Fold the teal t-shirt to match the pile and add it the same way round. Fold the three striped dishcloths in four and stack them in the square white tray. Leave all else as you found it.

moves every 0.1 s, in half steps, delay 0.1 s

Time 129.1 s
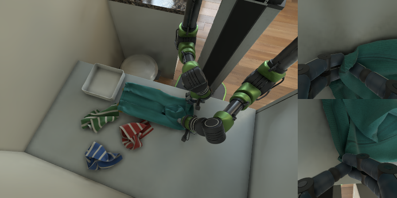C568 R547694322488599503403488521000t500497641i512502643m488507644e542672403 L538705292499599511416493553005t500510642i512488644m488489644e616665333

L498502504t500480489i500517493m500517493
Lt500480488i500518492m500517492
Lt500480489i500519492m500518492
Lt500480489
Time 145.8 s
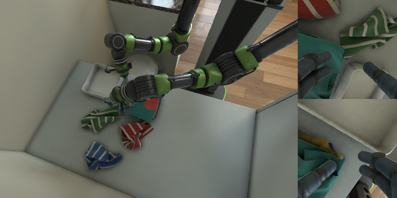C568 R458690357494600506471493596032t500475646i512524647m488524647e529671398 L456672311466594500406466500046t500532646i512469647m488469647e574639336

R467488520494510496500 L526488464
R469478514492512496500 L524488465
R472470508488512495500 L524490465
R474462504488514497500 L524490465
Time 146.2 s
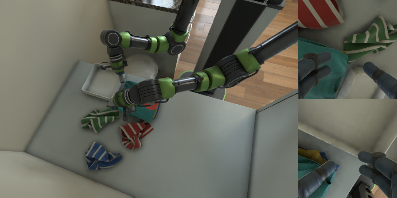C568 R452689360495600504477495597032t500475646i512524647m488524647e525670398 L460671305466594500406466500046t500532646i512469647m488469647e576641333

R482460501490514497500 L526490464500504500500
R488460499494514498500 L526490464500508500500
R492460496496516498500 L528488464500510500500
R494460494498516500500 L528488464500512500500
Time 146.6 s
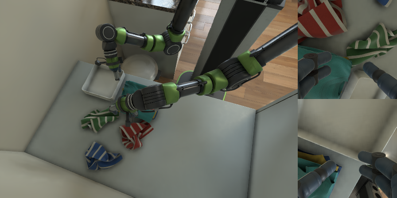C568 R449684360497600498484501599032t500475646i512524647m488524647e521669398 L463670300466594501406466502046t500532646i512469647m488469647e577641330

R493458490500516500500 L528488464500512502500
R493456490500516500500 L526490466500514500500
R495458490500514500500 L524490469500512500500
R497462490498512500500 L522492473500512500500
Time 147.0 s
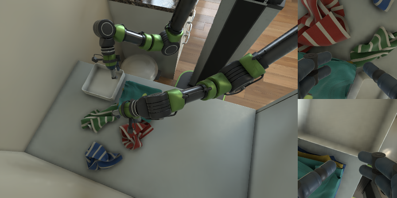C568 R447678359498600498492502600032t500475646i512524647m488524647e518668397 L467668294466594503406466508046t500532646i512469647m488469647e579641327

R500470492498510500500 L519494479
R502478494 L515494485500506500500
R502486498500504500500
hold
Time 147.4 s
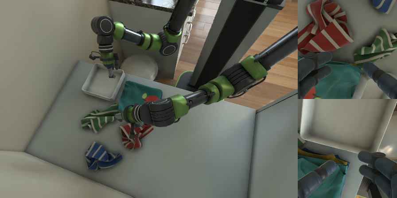C568 R447673357498600497498503600032t500475646i512524647m488524647e515668396 L469667290466594505407466513046t500532646i512469647m488469647e580641324

hold
hold
Rt500499500i500501500m500501500 L504498498496502500500t500499500i500501500m500501500
L506500496494502500500
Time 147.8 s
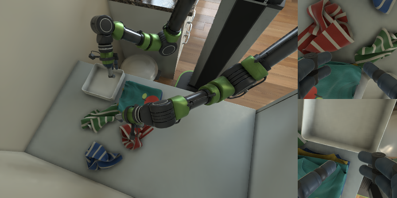C568 R447672357498600498499502600032t500475646i512524647m488524647e515668396 L470667290466594505407466513046t500532646i512469647m488469647e580641324

L507502488488506503500
L511502479482508503500
L514504469474510502500
L520504461466514502500
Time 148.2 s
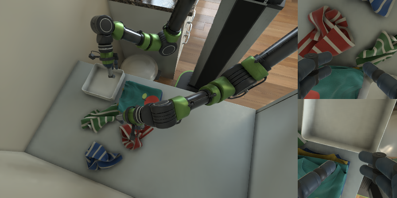C568 R447672357498600498499502600034t500474646i512525647m488525647e515668396 L471668288466594500408466518045t500531646i512470647m488470647e581641324

L521502455460516502500
L523500451456518503500
L523498449452520503500
L525498448450520501500
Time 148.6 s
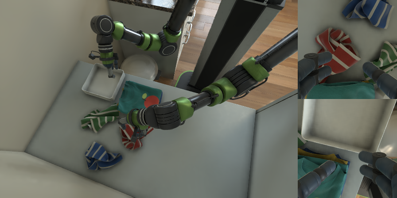C568 R447672357498600498499502600034t500474646i512525647m488525647e515668396 L473668280464592484410470533044t500531646i512470647m488470647e583643324

L525496448450520501500
L523492451452520499500
L523492453452522499500
L523488455452522499500
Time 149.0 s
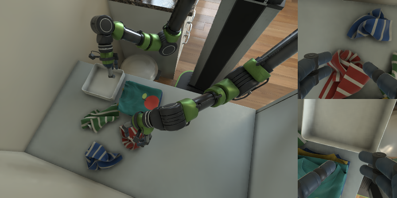C568 R447672357498600498499502600034t500474646i512525647m488525647e515667396 L477668272461585464415481549044t500531646i512470647m488470647e586646324

L524486457452522499500
L522484459452522499500
L522484461452522497500
L520482465452522497500
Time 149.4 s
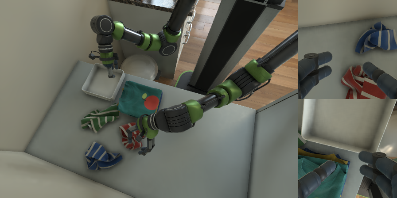C568 R447672357498600498499502600034t500474646i512525647m488525647e515667396 L480666264456574449421496562044t500531646i512470647m488470647e589649325

L520482467452522497500
L520480471452522495500
L520478473452522495500
L521478475452522495500
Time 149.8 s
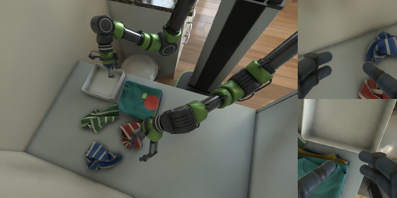C568 R447672357498600498499502600034t500474646i512525647m488525647e515667396 L482663259451560437429515569044t500531646i512470647m488470647e592651325

L521478477452522495500
L519478481452522495500
L519478485453522493500
L519478489453524493500
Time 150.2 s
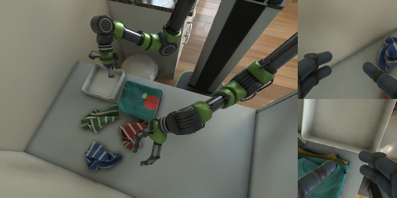C568 R447672357498600498499502600034t500474646i512525647m488525647e515667396 L485659255444544430439535571044t500531646i512470647m488470647e596654326

L520478491453524491500
R502498500 L520480493453524491500
R504498498 L518478495453524491500
R504498494 L518480499453524491500
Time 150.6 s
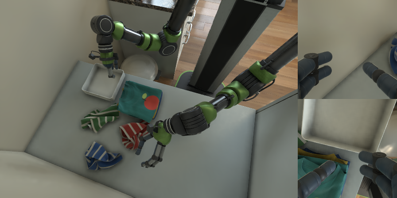C568 R447672357498600498499502600034t500474646i512525647m488525647e515667396 L487656253437529428450555567044t500531646i512470647m488470647e599656327

R503498490 L518482501453524491500
R505498486 L518482505453524491500
R505498480 L518484507453524489500
R507498476 L519486509455522489500
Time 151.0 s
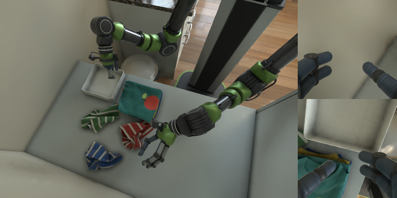C568 R447672355498600498499502600034t500474646i512525647m488525647e515667395 L489653253429515432461573557044t500531646i512470647m488470647e603659329

R508498469 L519486511455522487500
R508498465500500500500 L519490513455524487500
R510498461 L519490517455524487500
R510498459500502498500 L519494517457524486500
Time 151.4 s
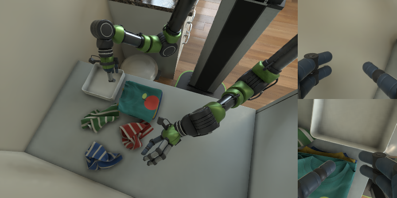C568 R448672350498600498499502600034t500474646i512525647m488525647e515667394 L491651255421505439473587541044t500531646i512470647m488470647e606661330

R508498469 L515496515469518490500
L509496510482510495500
R504498494500500500500
hold
